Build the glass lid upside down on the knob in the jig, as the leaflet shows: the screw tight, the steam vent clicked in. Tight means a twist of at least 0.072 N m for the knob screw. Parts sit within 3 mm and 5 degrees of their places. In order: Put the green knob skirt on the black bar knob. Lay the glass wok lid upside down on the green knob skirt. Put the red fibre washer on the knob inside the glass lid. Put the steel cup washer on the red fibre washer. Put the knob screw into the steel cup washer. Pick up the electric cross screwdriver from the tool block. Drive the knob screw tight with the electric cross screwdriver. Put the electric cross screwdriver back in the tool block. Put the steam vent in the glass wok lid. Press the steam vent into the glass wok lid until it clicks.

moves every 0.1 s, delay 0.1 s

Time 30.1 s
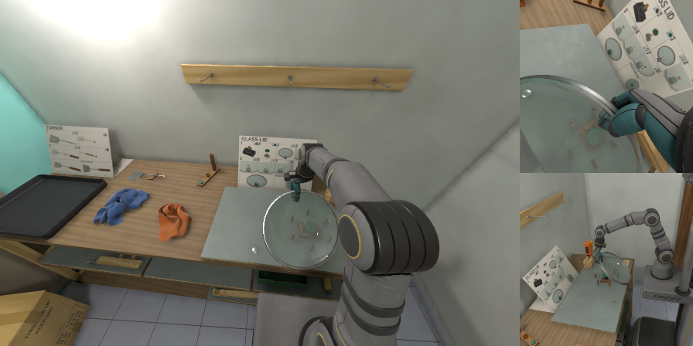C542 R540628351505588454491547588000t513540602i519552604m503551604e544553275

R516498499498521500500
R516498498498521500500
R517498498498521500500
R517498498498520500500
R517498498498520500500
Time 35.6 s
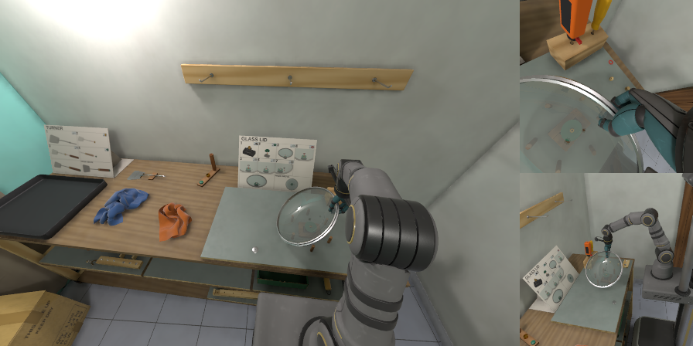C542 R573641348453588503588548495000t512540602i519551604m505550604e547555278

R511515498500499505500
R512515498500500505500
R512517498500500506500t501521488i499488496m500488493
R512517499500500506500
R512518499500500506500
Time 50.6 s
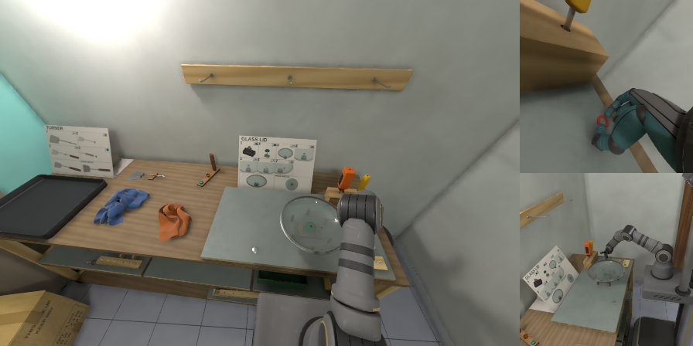C542 R633683362497599510594500533008t515524591i515553592m505537557e563587308

R500498500
R500495500
R501490499
R501484499t499504498i500495497m500500499
R501475498t500506498i501493497m500500498
R501464497
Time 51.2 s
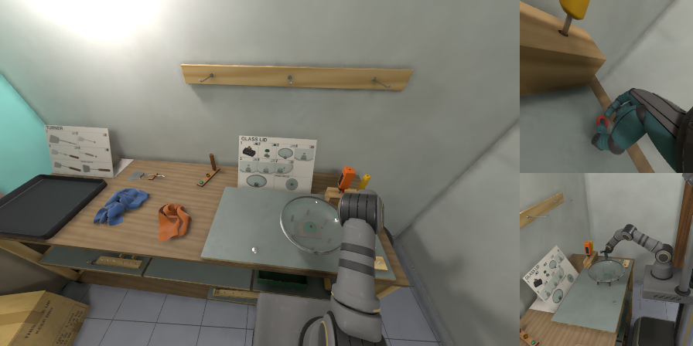C542 R633679362497599510594500533008t515524591i515553592m505537557e563584306

R502451495
R501441494t500507497m500501498
R494440493500498500500
R485446493500494500500
R478463494500487500500
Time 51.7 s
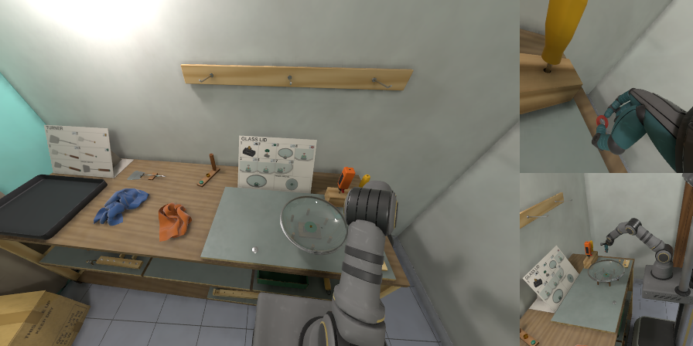C542 R632658360497599510594499534009t515524591i515553592m505538554e559570297

R475479495499481501500
R474491496499478501500
R474496498499476501500
R473498498500476500500
R474499498500475500500
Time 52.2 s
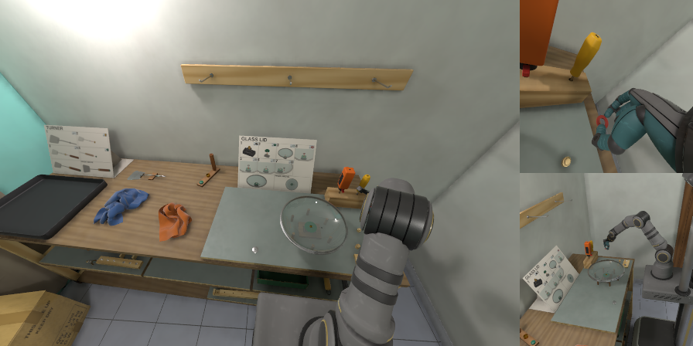C542 R621651358494600508581500559009t515524591i515553592m505538554e562561285

R473499498500475500500
R473500498500475501500
R473500498500476501500
R473500498500476501500
R473499498500476501500
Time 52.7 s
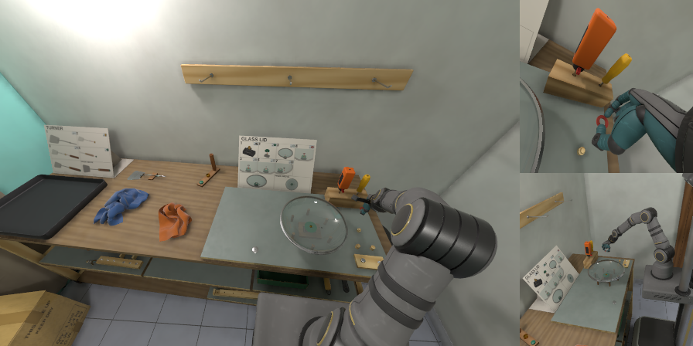C542 R610651357492600505555500583009t515524591i515553592m505538554e570558275

R473499498500475501500
R474499498500475501500
R473500498500475501500
R473499498500475501500
R473500498500476501500
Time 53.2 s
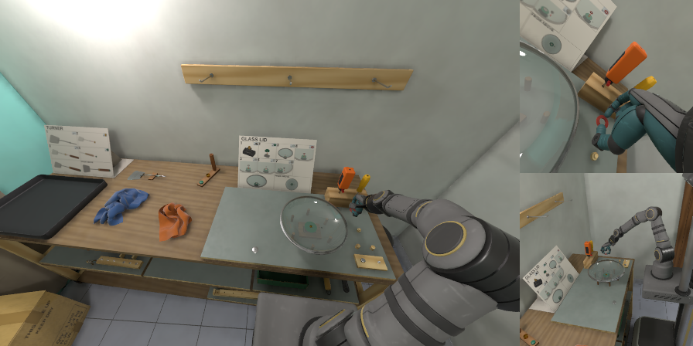C542 R598650355491600502522501598009t515524591i515553592m505538554e578559268

R473500498500476501500
R473500498500476501500
R473500498500475501500
R473500498500475500500
R473500498500475500500
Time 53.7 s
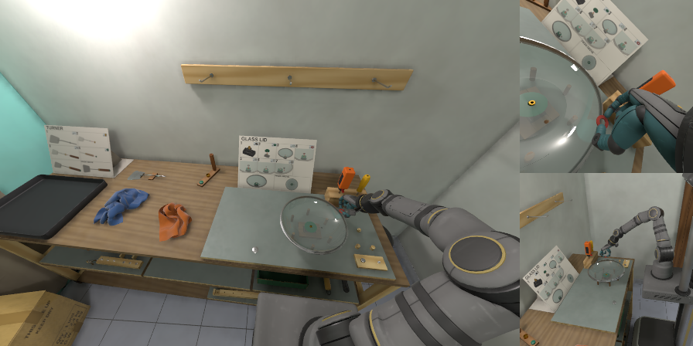C542 R587650354490599498487501599009t515524591i515553592m505538554e584562265

R473500498500476500500
R473500498500476501500
R473502498500476501500
R474504498500475501500
R474507497500475500500
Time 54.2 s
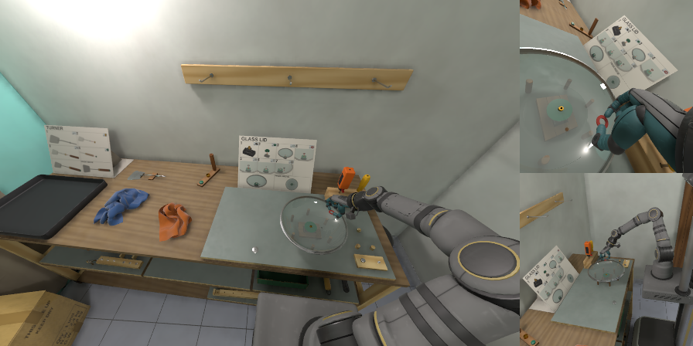C542 R576651353491600495453500588009t515524591i515553592m505538554e588566266

R476511497500476500500
R477515497499476500500
R480520497499476501500
R482524497499478501500
R483529496500485501500
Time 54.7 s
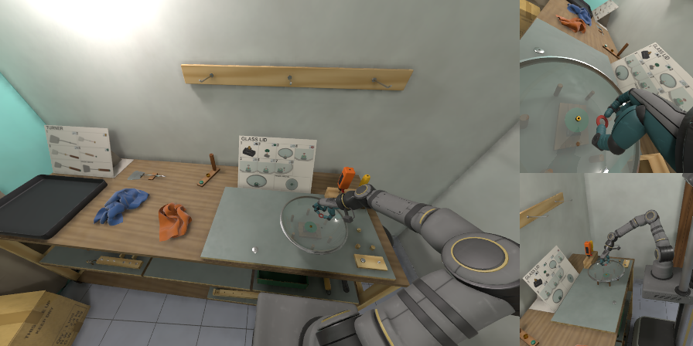C542 R566657352493599492425501566009t515524591i515553592m505538554e593574273

R484531496500492500500
R486527496
R489521497
R494512498
hold
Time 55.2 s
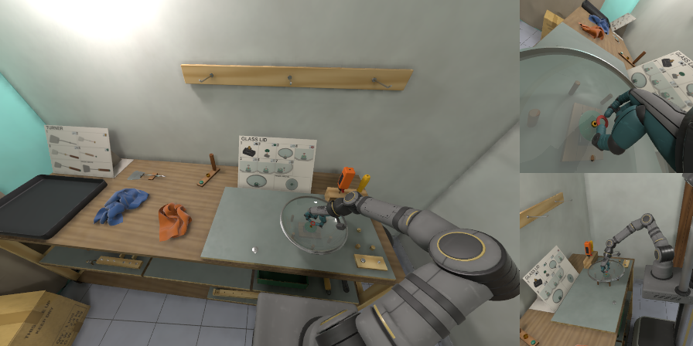C542 R560668350494599491419500558009t515524591i515553592m505538554e595579277

hold
hold
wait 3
R500501501
R500503501
R500504501
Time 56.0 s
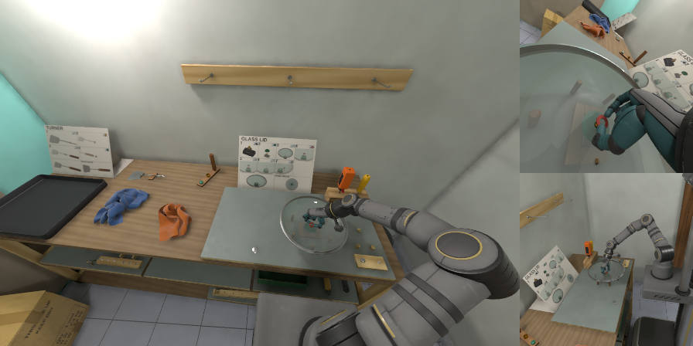C542 R560669350494599491419500558009t515524591i515553592m505538554e595579277

R500505501501500500500
R500505501
R500505500
R500505500
R500506500
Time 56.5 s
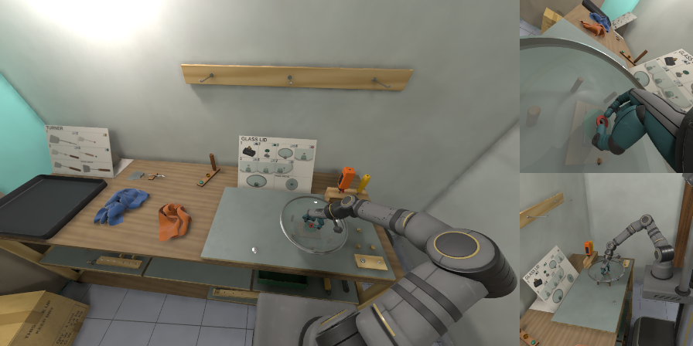C542 R560671350494599492419500558009t515524591i515553592m505538554e596580278

R500505500
hold
R500500500
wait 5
Rt500506498m500500499
Rt500503499i500497499
Rt500499500i500501500m500500501
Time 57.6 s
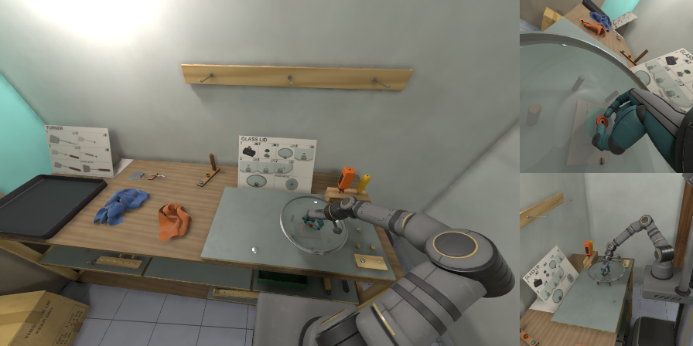C542 R560672350494600492419500558009t515524591i515552592m505538553e596581278

Rm500500501
Rt500498500i500502500
Rt500496501i500505500m500500501
Rt499495501i499506500
Rt499495501
Rt500496500
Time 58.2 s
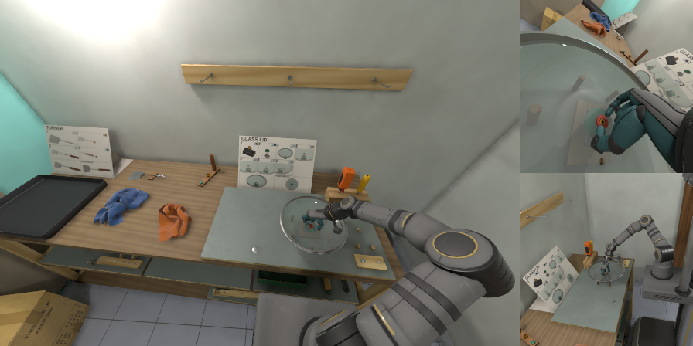C542 R560672350494600492419500558015t514520591i515558592m505538555e596581278

hold
Rt500498499
Ri500499499m500499502
Rt499502499i500498499m500499508
Rt500505499i501496498m500499506
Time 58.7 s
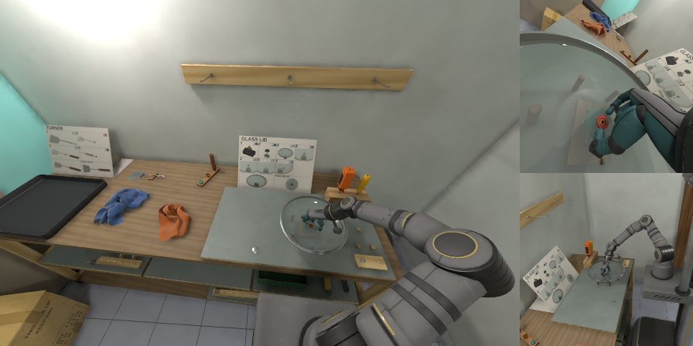C542 R560672350494600492419500558019t514516590i514559591m505537556e596581278

Rt500507499i501494498m500500501
R499496500t500497501i499506501m500500502
R496485500
R491470499i499508501
R485455498t500497500
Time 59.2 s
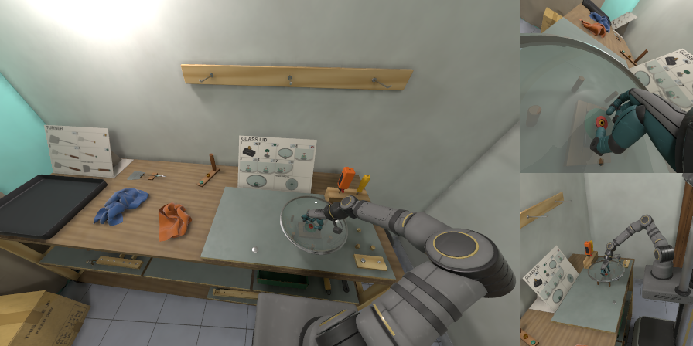C542 R559670350494599492419500558019t514517591i514562592m505536562e594578277

R477449495
R464454490
R453465486
R444480482
R440491480
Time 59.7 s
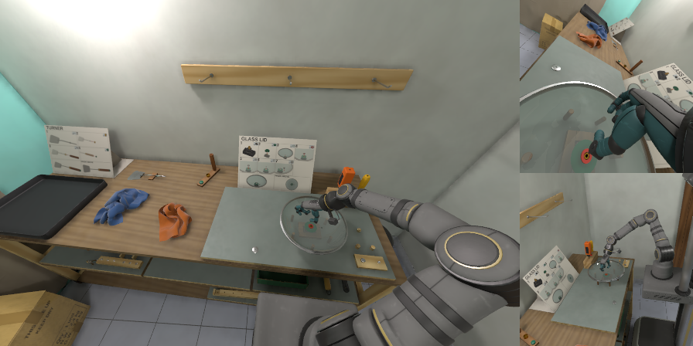C542 R546652347495600492419500559022t514515591i514564591m505536562e585565271

R437497479
R437499478
R437499478499500501500
R438501478
R439506478
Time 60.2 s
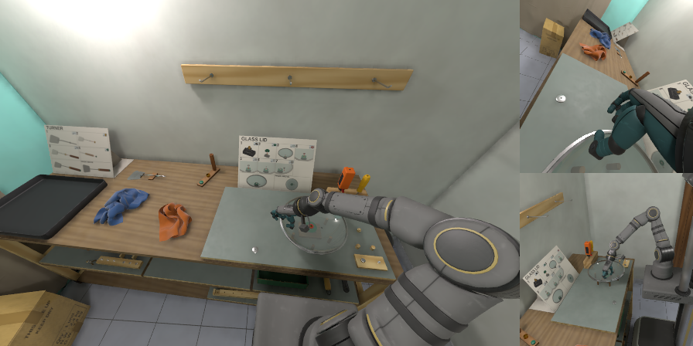C542 R520650337494599491419500559022t514515591i514564591m505536562e575559272

R444516480
R458533483
R472547488
R486553491
R493551494
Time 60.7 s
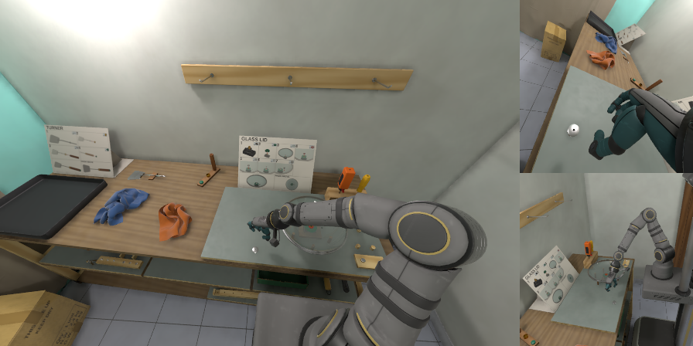C542 R501662330494599491419500559022t514515591i514564591m505536562e568562285

R497541496
R499530497
R500516498
hold
hold
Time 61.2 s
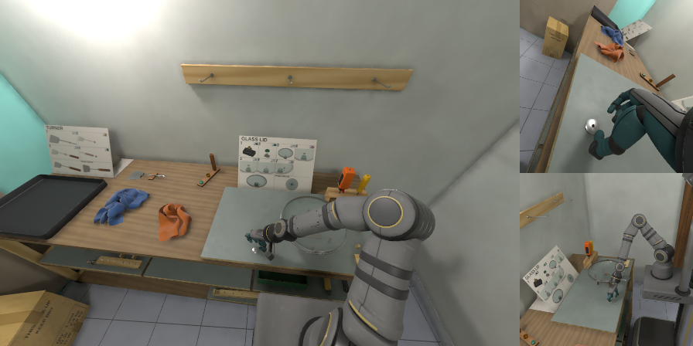C542 R499676328494599491419500558022t514515591i514564591m505536562e567569293

hold
R501500501
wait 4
R499505499
R498510497
R498513497
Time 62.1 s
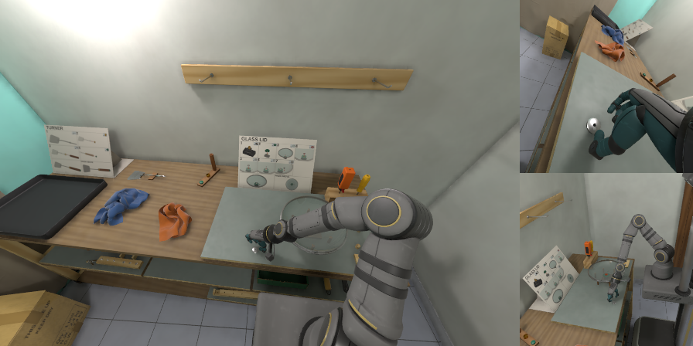C542 R499677328494599491419500559022t514515591i514564591m505536562e567570295

R498512498
R500509499
R500507499
hold
R500503500
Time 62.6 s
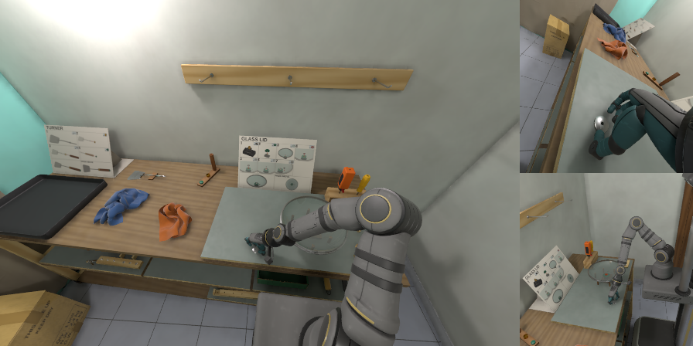C542 R498681328494599491419500558022t514515591i514564591m505536562e567573297

hold
hold
hold
Rt500503500i500497500
Rt500505500i500495500
hold
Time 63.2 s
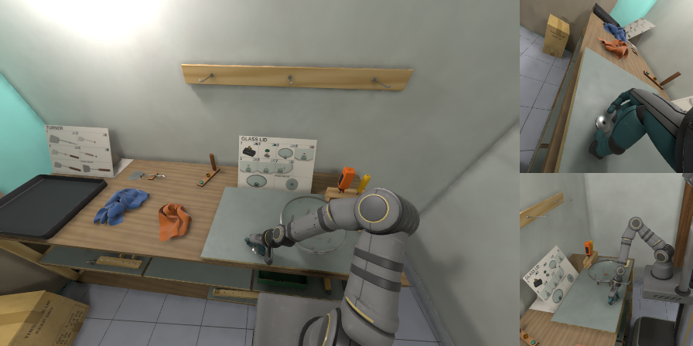C542 R498682328494599491419500558019t514517591i514561591m505536562e567574298

Ri500495500
Rt500502500i500495500
Ri501495500
Rt501502500i501495500
Rt501503500i501495500
